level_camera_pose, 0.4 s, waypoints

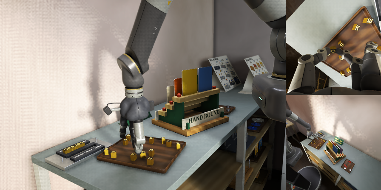R -39 341 773, -2 100 4, -25 -4 97, 15, tips 0 -21 175, 30 107 171, 0 17 178, -30 109 169. Base. Camera 1297, -1 21 98, 100 5 0
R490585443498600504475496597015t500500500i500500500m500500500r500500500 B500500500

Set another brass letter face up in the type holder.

R471583458495600508457491590000t500509497i500498500m500487495r500493504
